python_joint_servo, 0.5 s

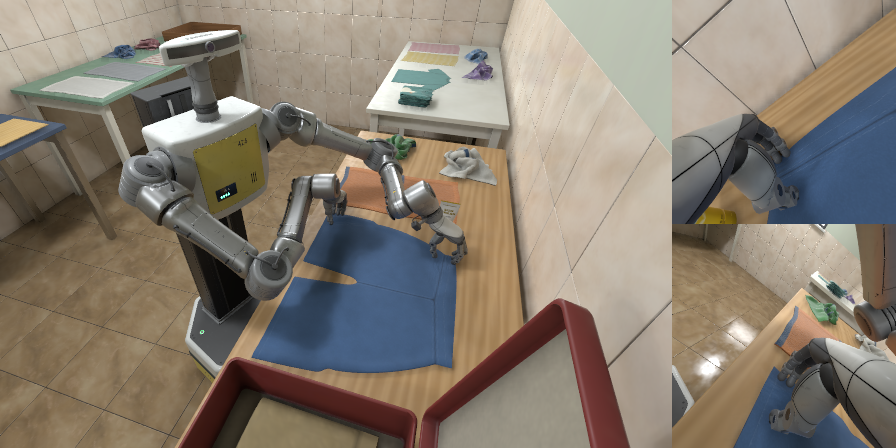R joints 64 2 -78 115 57 -65 10, 280 268 17, 0 0 -100, -36 93 0, 42, tips 14 22 134, 25 80 135, 6 80 135, -11 79 131. L joints 40 53 -45 106 30 -83 73, 690 332 18, 0 1 -100, -93 -37 0, 42, tips 14 -22 134, 25 -80 135, 6 -79 135, -11 -79 131. Torso joints 624. Base. Camera 935 -513 834, -49 59 -64, 77 63 0
right.servo_j([1.121, 0.032, -1.368, 2.011, 0.996, -1.141, 0.180])
right.gripper.move(0.042)
right.move_thumb(0.014, 0.022, 0.134)
right.move_index(0.025, 0.080, 0.135)
right.move_middle(0.006, 0.080, 0.135)
right.move_ring(-0.011, 0.079, 0.131)
left.servo_j([0.700, 0.931, -0.793, 1.847, 0.523, -1.443, 1.272])
left.gripper.move(0.042)
left.move_thumb(0.014, -0.022, 0.134)
left.move_index(0.025, -0.080, 0.135)
left.move_middle(0.006, -0.079, 0.135)
left.move_ring(-0.011, -0.079, 0.131)
torso.move(0.624)
base.move(0.000, 0.000, 0.000)

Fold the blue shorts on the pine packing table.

right.servo_j([1.116, 0.050, -1.369, 2.027, 0.998, -1.141, 0.177])
right.gripper.move(0.030)
right.move_thumb(0.014, 0.027, 0.134)
right.move_index(0.025, 0.073, 0.135)
right.move_middle(0.006, 0.072, 0.135)
right.move_ring(-0.011, 0.069, 0.131)
left.servo_j([0.691, 0.932, -0.793, 1.867, 0.520, -1.456, 1.282])
left.gripper.move(0.029)
left.move_thumb(0.015, -0.027, 0.134)
left.move_index(0.025, -0.072, 0.135)
left.move_middle(0.006, -0.072, 0.135)
left.move_ring(-0.011, -0.069, 0.131)
